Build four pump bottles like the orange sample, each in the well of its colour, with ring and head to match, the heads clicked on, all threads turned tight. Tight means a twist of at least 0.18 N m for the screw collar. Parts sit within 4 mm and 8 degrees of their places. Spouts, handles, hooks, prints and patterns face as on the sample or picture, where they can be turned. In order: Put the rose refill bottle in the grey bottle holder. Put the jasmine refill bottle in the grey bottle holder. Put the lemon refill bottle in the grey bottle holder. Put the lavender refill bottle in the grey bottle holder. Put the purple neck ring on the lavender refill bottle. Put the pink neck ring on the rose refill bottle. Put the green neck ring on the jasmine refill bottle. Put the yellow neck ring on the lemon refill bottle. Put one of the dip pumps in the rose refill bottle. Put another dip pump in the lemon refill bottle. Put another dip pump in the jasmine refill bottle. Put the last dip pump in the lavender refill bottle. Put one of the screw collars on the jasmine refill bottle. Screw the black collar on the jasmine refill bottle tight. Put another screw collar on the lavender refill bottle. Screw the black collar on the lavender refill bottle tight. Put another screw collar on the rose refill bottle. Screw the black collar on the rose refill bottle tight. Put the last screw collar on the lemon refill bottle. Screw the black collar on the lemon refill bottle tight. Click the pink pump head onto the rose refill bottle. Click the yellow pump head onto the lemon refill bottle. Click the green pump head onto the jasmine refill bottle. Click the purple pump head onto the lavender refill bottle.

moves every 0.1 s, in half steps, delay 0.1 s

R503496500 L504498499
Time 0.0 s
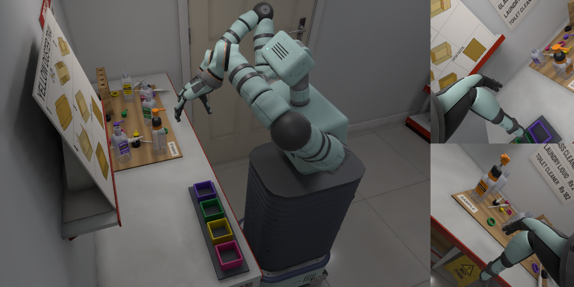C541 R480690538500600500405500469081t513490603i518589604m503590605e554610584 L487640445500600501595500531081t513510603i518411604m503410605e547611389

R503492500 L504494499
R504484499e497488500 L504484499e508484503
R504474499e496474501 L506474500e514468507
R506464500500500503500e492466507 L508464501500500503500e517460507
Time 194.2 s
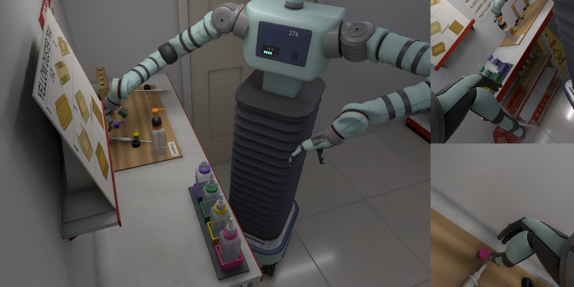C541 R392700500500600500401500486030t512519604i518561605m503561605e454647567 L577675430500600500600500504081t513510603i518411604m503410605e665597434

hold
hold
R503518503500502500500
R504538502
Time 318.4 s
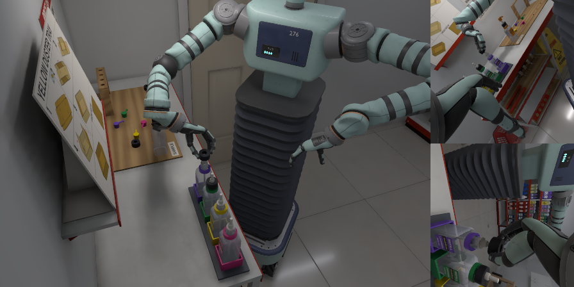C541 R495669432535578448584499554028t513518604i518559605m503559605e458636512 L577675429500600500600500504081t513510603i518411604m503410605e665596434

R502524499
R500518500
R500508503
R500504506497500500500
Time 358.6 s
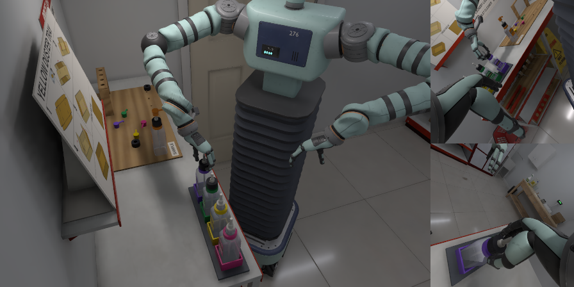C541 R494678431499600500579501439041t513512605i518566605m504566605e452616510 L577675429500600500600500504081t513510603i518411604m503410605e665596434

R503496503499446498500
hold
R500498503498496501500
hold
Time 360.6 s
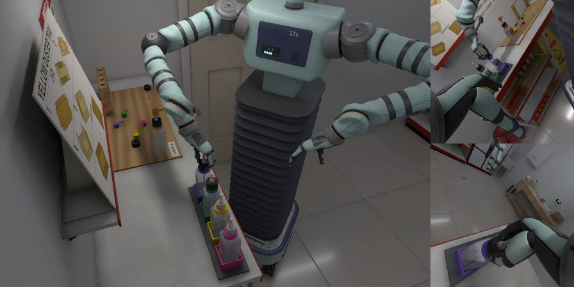C541 R495679431499600500566501425028t512519604i518560605m504559605e451613511 L577675430500600500600500504081t513510603i518411604m503410605e665596434

R501498502499572498500i499477492m500490496
R500496500500574500500t506529489
R498496501500568500500
R498496501497558500500
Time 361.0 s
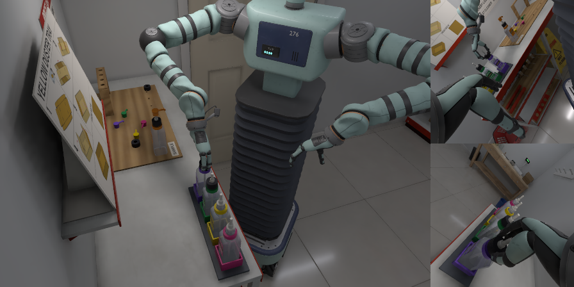C541 R495678431500600500516500401026t510520604i520559605m503558605e450611511 L577675429500600500600500504081t513510603i518411604m503410605e665596434

R498496501498544501500
R500498503500532500500
R500498503500526500500
R501498502500524500500
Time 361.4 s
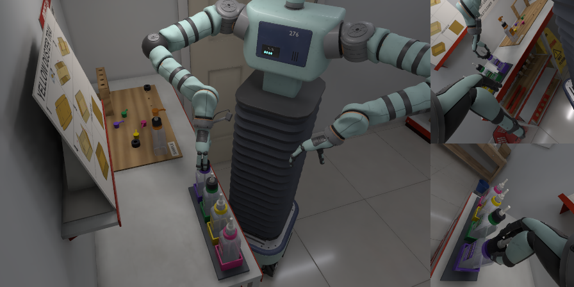C541 R495678431500600500481500402026t511520604i520559605m503558604e452615509 L577675429500600500600500504081t513510603i518411604m503410605e665596434

R498496501500524500500t508530489i497477492
R498496501498524501500
R500498503498524501500e511500485
R500498503500524500500
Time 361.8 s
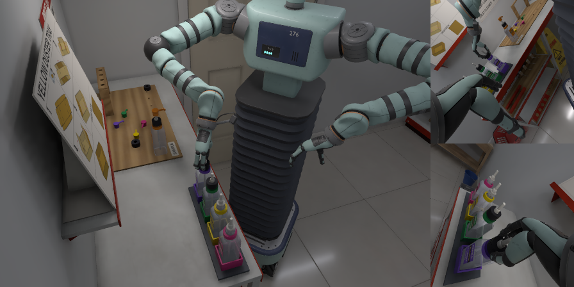C541 R495678431500600500463500407026t512520604i518559605m503558604e454616507 L577675429500600500600500504081t513510603i518411604m503410605e665596434

R500496503500524500500
R500496503500524500500
R500498503500524500500
R501498502498524501500
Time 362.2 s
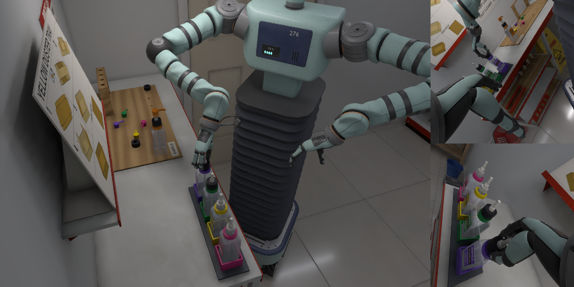C541 R495678431500600500447500415026t512520604i518559605m503557604e456616504 L577675429500600500600500504081t513510603i518411604m503410605e665596434

R500496503498524501500
R498496501500524500500
R498498501500524500500
R500498503501522502500
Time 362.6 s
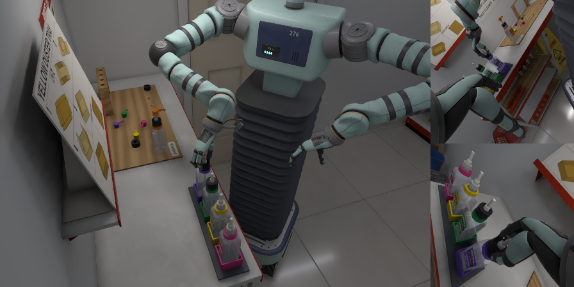C541 R495678431500600500432500426026t510520604i518559605m503558604e459617501 L577675429500600500600500504081t513510603i518411604m503410605e665596434

R500496503501514502500t511531488m501491497
hold
hold
Rt510524493i498484495m500493498
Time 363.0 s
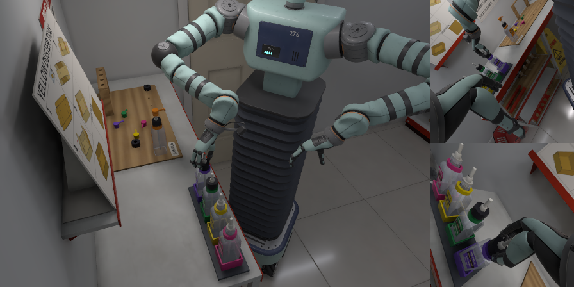C541 R495678431499600501425500433026t508520604i519558605m504558605e461617499 L578675429500600500600500504081t513510603i518411604m503410605e665596434

Rt504508499i499494499m500497500
Rt500499500i500501500m499500500
Rt500499500i500501500m500501500
Rt501499500i500502500m500502500
Rt501498500i500502500m500503500
Rt502494500i500506500m500506500
Rt504493500i499507500m500506500
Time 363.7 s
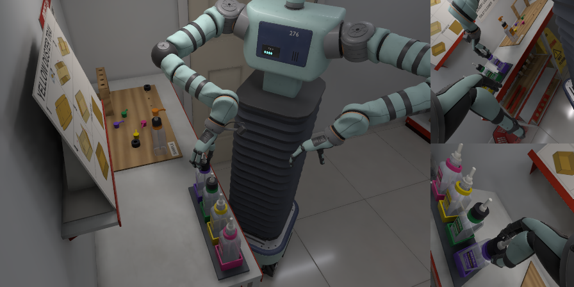C541 R495678431499600501425500434032t507517604i519561606m504561605e461617498 L577675429500600500600500504081t513510603i518411604m503410605e665596434

Rt504496500i499504500m500504500
Rt503499500
Rt502501500
hold
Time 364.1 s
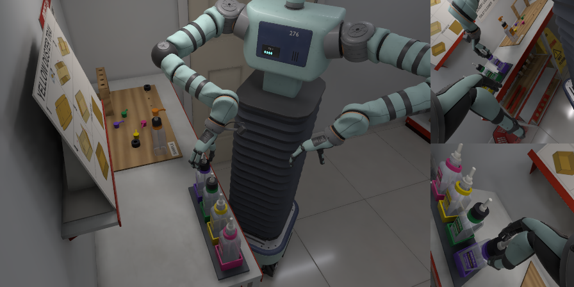C541 R495678431499600501425500434042t512512604i518566606m504566605e461617498 L577675429500600500600500504081t513510603i518411604m503410605e665596434

hold
R500498503499482498500
R500498503499462498500
R498498504500446500500e471492531
R498498504500436500500
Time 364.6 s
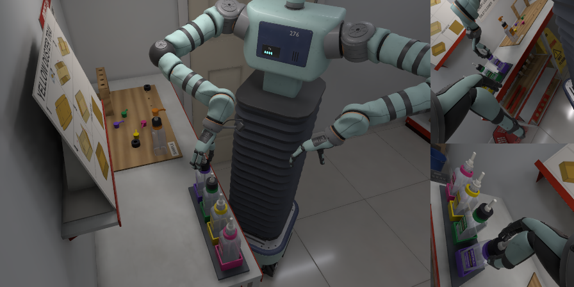C541 R495678431500600500439500420041t512512604i518566606m504566605e459618501 L578675429500600500600500504081t513510603i518411604m503410605e665596434

R497496503500438500500
R498496501499450498500
R500496503499472498500
hold
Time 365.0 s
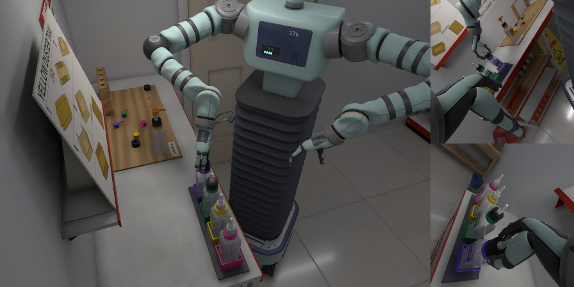C541 R495678431499600500477500403041t512512604i518566606m504566605e453615508 L577675430500600500600500504081t513510603i518411604m503410605e665596434

R500498503500498500500
hold
hold
R500496503t500503500i500496500m500497500
R500496503500502500500t500505500i500494500m500495500
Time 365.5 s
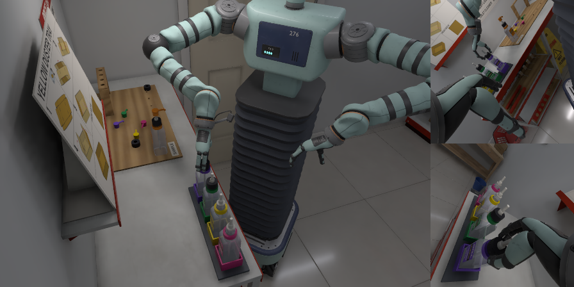C541 R495678431499600500479500402041t512512604i518566606m504566605e452615509 L577675429500600500600500504081t513510603i518411604m503410605e665596434

Rm500495500
R500496503500502500500t500505500i500494500m500495500
Rt500504500i500494500m500495500
R501496502500502500500t500499500i500498500m500495500
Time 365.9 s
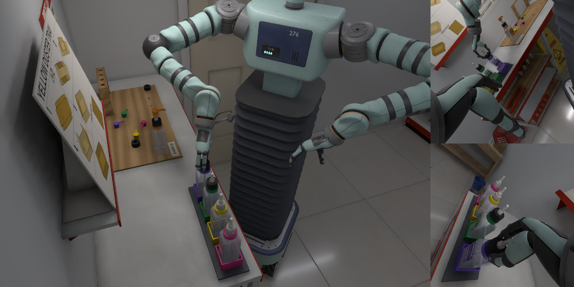C541 R495678431499600500477500403031t512517605i518560606m504560605e453615509 L577675429500600500600500504081t513510603i518411604m503410605e665596434

R500496503500504500500m500495500
R498498501500508500500t501507499i500494498m500499499
R498498501500514500500t502520495i499487496m500496498
R500496503500520500500t503526493i499484495m500495497
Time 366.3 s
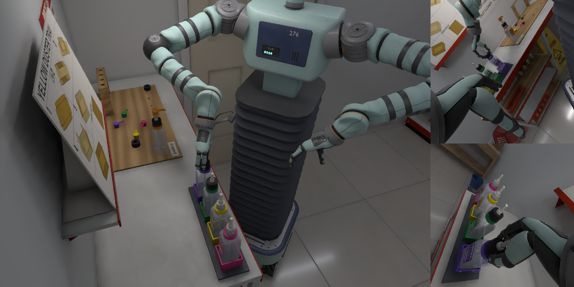C541 R495678431499600500473500404030t512515605i518558605m504557605e453615508 L577675429500600500600500504081t513510603i518411604m503410605e665596434

R501496504498524501500m500494498
R500496503498526501500t505526492i499483494m500492497
R500496503500524500500t507528491i499481494m500491497
R500496503500524500500t509531489i499479492m500490496
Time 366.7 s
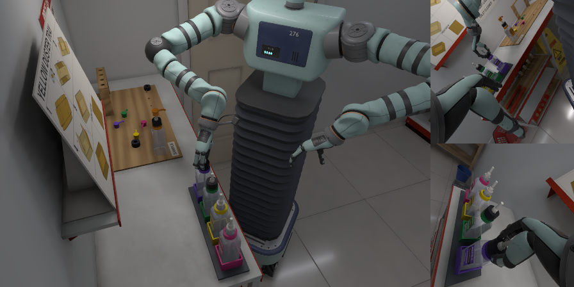C541 R495678431499600500456500410027t508518604i518557605m504558605e455617506 L577675429500600500600500504081t513510603i518411604m503410605e665596434

R498496504500526500500i499479493e512496484
R498496504500526500500t512531489i499480493
R500496503500524500500t513531489
R498496504500526500500
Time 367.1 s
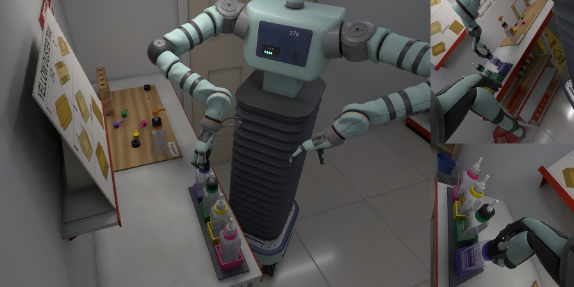C541 R495678431499600500440500420026t506518604i520556605m503558605e458617503 L578675429500600500600500504081t513510603i518411604m503410605e665596434

R498498504500526500500t514531489
R500498503500524500500
Rt516531488i496480492m500489496
R498496504500506500500
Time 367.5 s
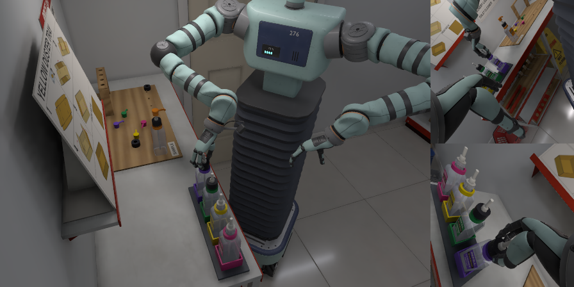C541 R495678431500600500428500431025t506519604i521556605m503558605e460617500 L578675429500600500600500504081t513510603i518411604m503410605e665596434

Rt517531488
hold
Rt514524493i498484495m501492498
Rt505508499i499495499m500497499
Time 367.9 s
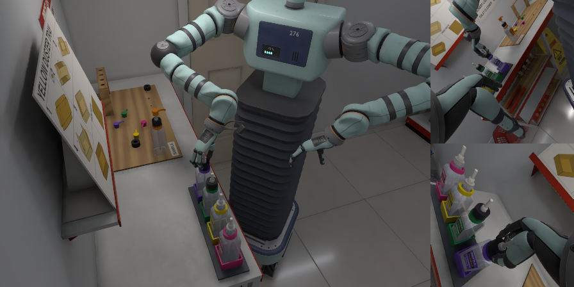C541 R495678431500600500427500431026t507519604i520556605m503558605e461617499 L578675429500600500600500504081t513510603i518411604m503410605e665596434

Rt499500500i500501500m500501500
Rt499499500i499501500
Rt500498500i499502500m500502500
Rt501498500i500502500m500502500
Rt502495500i500506500m500506500
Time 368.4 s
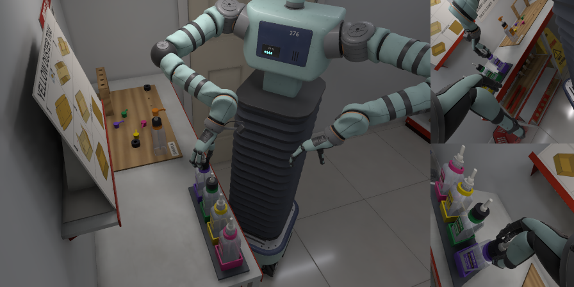C541 R495678431500600500427500432031t505516604i520558606m503561605e461617499 L578675429500600500600500504081t513510603i518411604m503410605e665596434

Rt505494500i499509500m500507500
Rt505496501i498507500m500504500
Rt505499501
Ri499500500
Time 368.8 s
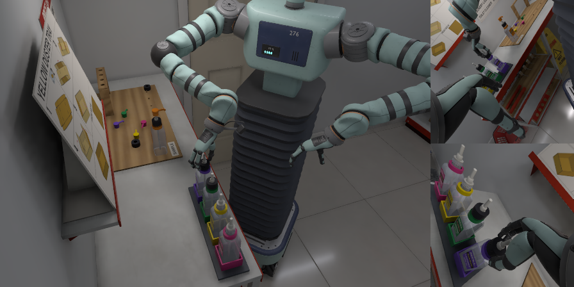C541 R495678431500600500427500432043t510511604i519566606m503567605e461617499 L577675429500600500600500504081t513510603i518411604m503410605e665596434

Rt502501500m501500500
hold
hold
R500476503t501495500i500506500m500505500
R498452504500498500500t501489500i500511500m500511500
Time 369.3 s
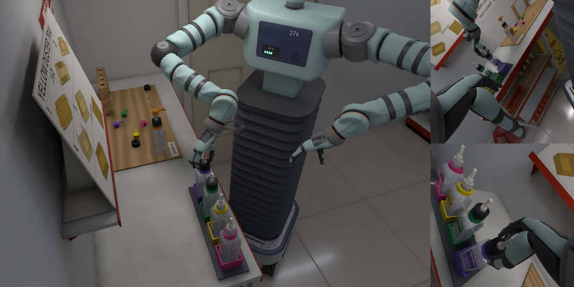C541 R495678431500600500427500432042t512512605i518566606m504566605e461617499 L577675429500600500600500504081t513510603i518411604m503410605e665596434

R491450502500488500500t500487500i500514500m500513500
R484456500500480500500t500490500
R466462501500476500500
R446468499500470500500
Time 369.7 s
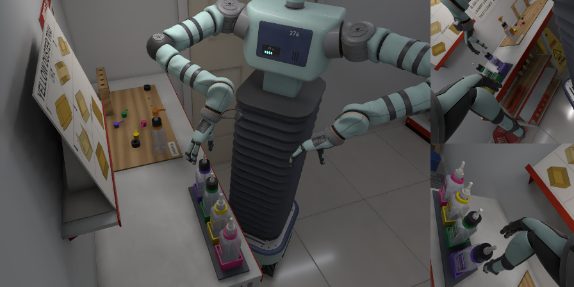C541 R493668431499600500434500425067t512500605i518580606m504579605e457612501 L578675429500600500600500504081t513510603i518411604m503410605e665596434

R423478501500468500500
R405488504499466498500
R396498511499466498500
R395506517498468501500
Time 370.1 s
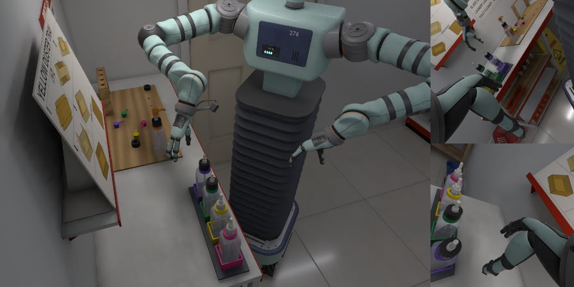C541 R475664431500600500455500411069t513498605i518580606m504580605e448609514 L577675429500600500600500504081t513510603i518411604m503410605e665596434

R396512524498470501500
R403518532500470500500
R408524541500470500500
R413528549500470500500
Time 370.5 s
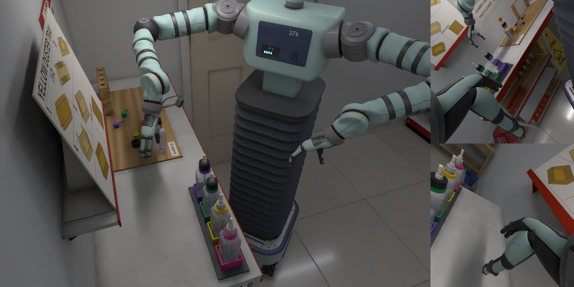C541 R452668437500600500477500403069t513498605i518580606m504580605e442609529 L577675430500600500600500504081t513510603i518411604m503410605e665596434

R419532560500470500500
R427534569498470501500
R438536578498472501500
R446538584501472502500
